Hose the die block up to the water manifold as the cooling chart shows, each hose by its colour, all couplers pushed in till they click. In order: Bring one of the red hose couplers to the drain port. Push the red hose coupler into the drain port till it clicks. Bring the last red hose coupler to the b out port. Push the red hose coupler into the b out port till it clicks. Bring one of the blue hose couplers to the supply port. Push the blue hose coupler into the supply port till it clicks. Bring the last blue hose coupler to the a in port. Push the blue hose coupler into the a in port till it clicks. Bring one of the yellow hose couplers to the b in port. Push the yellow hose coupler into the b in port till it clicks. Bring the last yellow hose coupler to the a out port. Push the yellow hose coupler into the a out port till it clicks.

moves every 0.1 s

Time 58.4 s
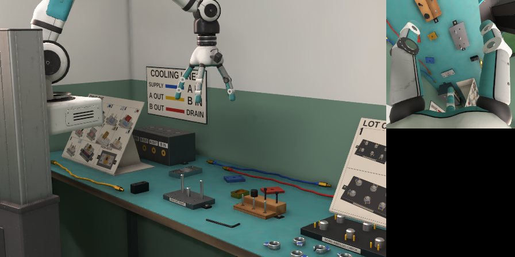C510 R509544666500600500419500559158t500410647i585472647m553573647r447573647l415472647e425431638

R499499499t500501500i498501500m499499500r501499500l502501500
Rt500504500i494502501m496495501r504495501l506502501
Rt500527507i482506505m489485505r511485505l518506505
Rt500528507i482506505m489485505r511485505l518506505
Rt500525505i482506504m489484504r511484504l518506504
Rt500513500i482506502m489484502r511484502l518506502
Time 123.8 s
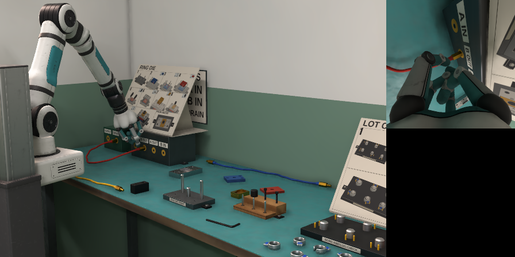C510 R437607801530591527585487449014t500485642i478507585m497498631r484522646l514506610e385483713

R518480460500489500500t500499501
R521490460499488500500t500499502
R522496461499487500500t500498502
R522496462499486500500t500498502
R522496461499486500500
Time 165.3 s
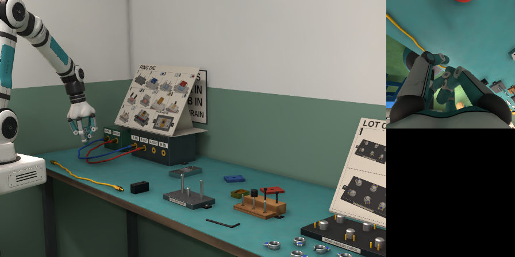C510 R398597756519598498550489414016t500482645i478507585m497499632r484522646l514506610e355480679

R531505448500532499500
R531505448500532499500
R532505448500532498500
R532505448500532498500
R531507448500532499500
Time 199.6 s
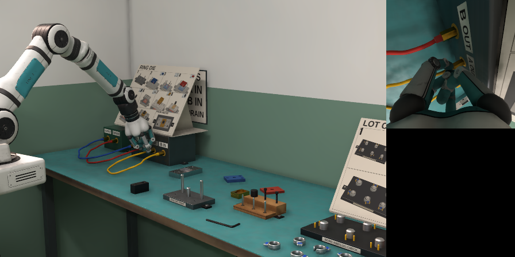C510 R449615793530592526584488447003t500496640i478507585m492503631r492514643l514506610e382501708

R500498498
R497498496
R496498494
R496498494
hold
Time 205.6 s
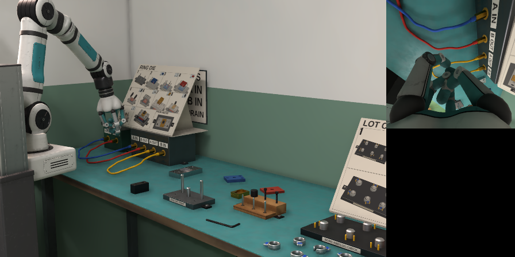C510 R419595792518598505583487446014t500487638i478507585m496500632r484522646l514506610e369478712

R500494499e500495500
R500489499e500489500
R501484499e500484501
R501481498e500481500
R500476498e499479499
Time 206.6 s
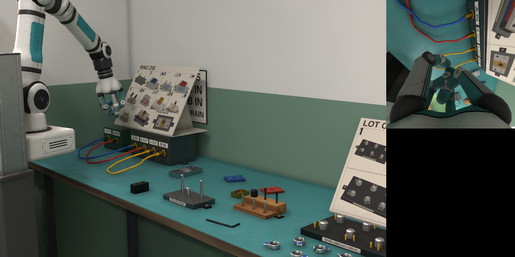C510 R418576792518598505583487446014t500487639i478507585m496500632r484522646l514506610e369461711

R501480498t500500501e500479501
R500479498e500479500
R500478499e500479500
R500478499t500500501e500479500
R501478499t500499501e500479500
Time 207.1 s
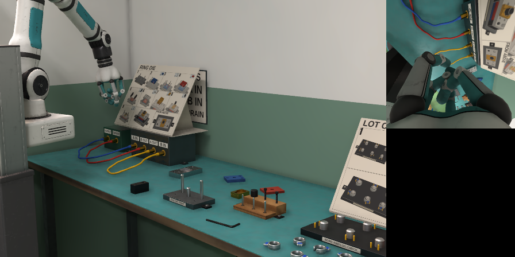C510 R419565792518598505583487446014t500487640i478507585m496500632r484522646l514506610e369449711

R501479498t500499501e500479500
R500478498t500499501e500479500
R500478498t500499502e500479500
R500479499t500498502e500479501
R501478499t500498502e500479501
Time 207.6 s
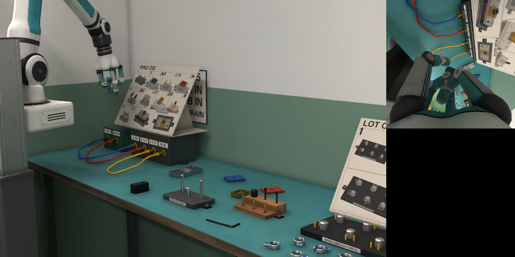C510 R419553792518598505583487446015t500485643i478507585m496499632r484522646l514506610e369438711

R501478499t500498502e500479500
R500479498t500498502e500479500
R500479498e500479500
R500478499e500479500
R501479499e500479501
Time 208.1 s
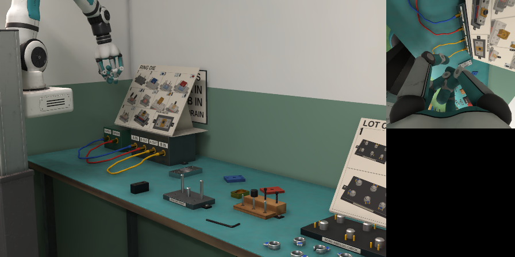C510 R419542792518598505583487446017t500482645i478507585m496499632r484522646l514506610e369427711

R500480499e501479501
R500482498e501479502
R500485498e501481503
R501490498e501488502
hold
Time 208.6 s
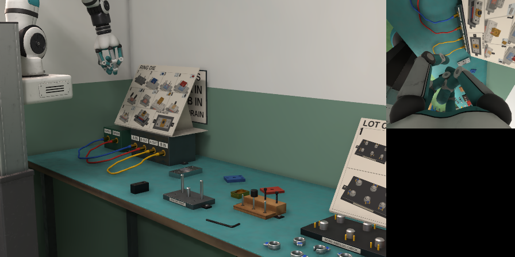C510 R419534792518598505583487446017t500482645i478507585m496499632r484522646l514506610e369417712

hold
hold
hold
hold
Rt500486500m507504507r499501500
Rm511510510
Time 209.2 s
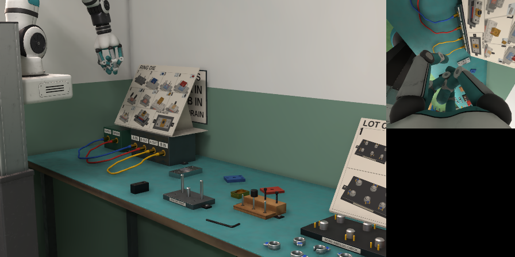C510 R419534792518598505583487446019t500475645i478507585m499501635r484522646l514506610e369417712

Rt500487500m510510509
Rt500495499m508510506
Rm507510505
Rt500499500m507510504
Rm507510503
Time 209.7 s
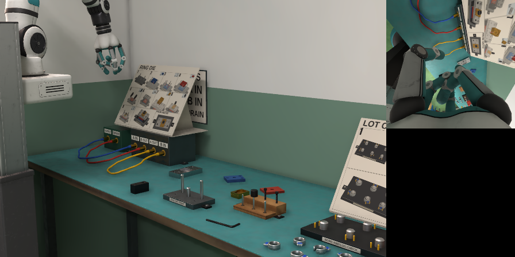C510 R419534792518598505583487446038t500467645i478507585m511516645r483523646l514506610e369417712

Rm506508503
Rt500499501
Rt500498501
Rt500497501
Rt500498501m501501500
R501498500500499500500
R506496505499493500500
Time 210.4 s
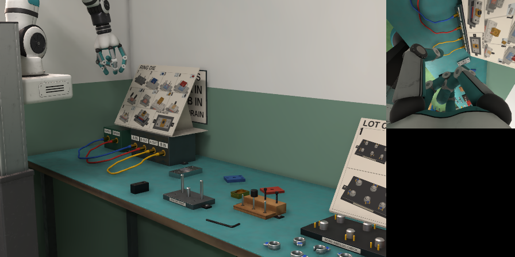C510 R419533792518598505584487447046t500464646i478507585m516523647r483523646l514506610e369417712

R512493512499486501500
R519489519498478501500
R524486525497471501500
R527484529497467501500
R529483531497466500500
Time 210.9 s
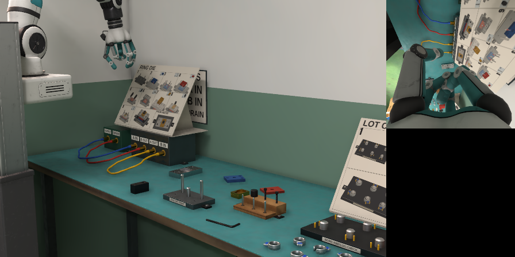C510 R429528804514599507598487488046t500464647i478507585m517523647r483523646l514506610e375419720

R529483531497465499500
R529484531496465499500
R530484532497465498500
R533485534497467498500
R538489536498474498500
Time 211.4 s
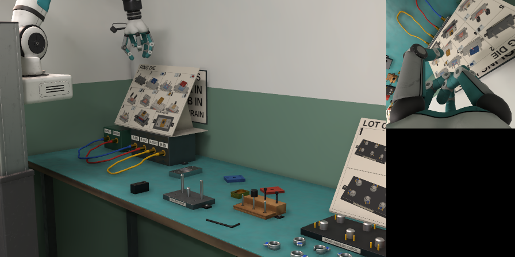C510 R445519822511599508586486550046t500464647i478507585m517523647r483523646l514506610e386427734

R541494537499482499500
R541499536500490499500
R540501532501496499500
R533501525501499499500
R523501518
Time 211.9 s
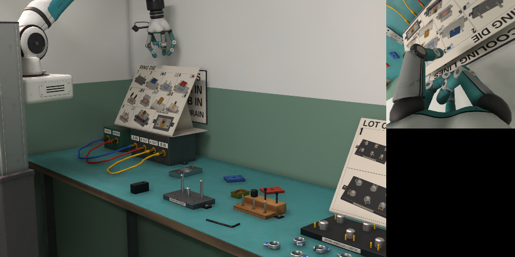C510 R465519841510599509575487565046t500464647i478507585m517523647r483523646l514506610e401446752

R512500509
hold
hold
hold
R501509495500499500500
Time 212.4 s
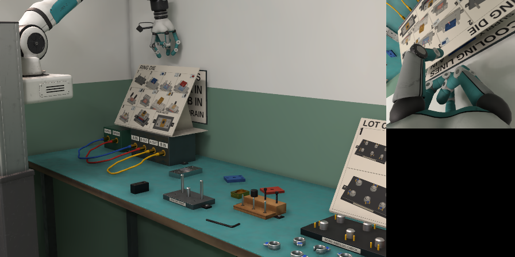C510 R468519844511599509575486564046t500464647i478507585m517523647r483523646l514506610e403450754

R501519492
R500525490
R499525490
R498523492
R498518495
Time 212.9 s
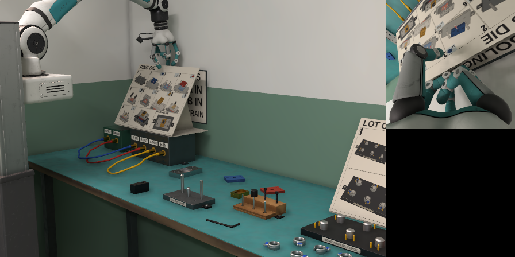C510 R468532840510599509575486565046t500464647i478507585m517523647r483523646l514506610e403449753

R499510497
hold
hold
hold
hold
Rt500510500m495493500r505494501
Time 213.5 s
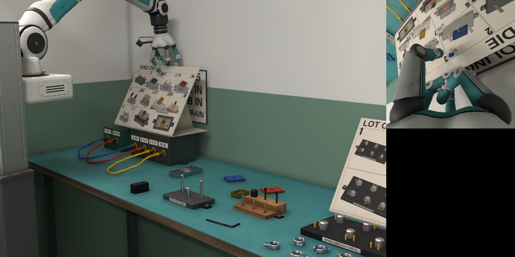C510 R468535840510599509575486565046t500464647i478507585m517523647r483523646l514506610e403449753

Rt500511503r506493500
Rt500512502m494491498r506492499
Rt500515499m492489496r507490496
Rt500519495m492489495r507490495
Rt500520493m492489494r507489495
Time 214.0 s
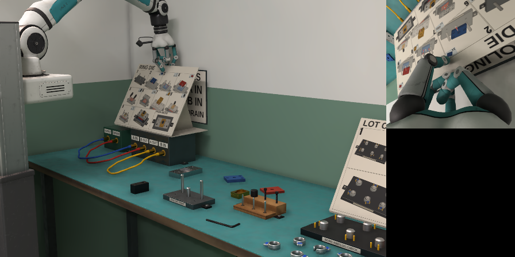C510 R468535840510599509575486565009t500488646i478507585m507510644r492510644l514506610e403449753

Rt500520491m492489492r507490495
Rt500521488m491488491r507490495
Rt500521487r507489493
Rt500520488m492486490
R500499498501499499500t500517489
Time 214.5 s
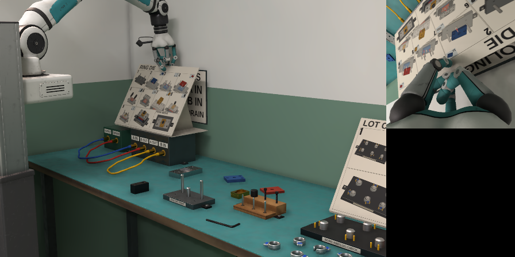C510 R468535840510599509575487565007t500493646i478507585m506512645r493512646l514506610e403449753

Rt500516490m492484489
Rr507487491
R499499498
R493496493501500498500
R485491486503500497500
